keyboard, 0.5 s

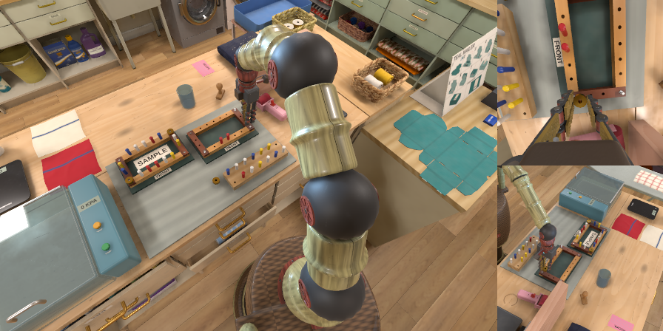R -4 750 675, 0 100 -1, -53 0 85, 27. Camera 838, 0 86 50, 100 0 0

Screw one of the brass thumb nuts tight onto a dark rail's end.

> a44 w66 q45 x9
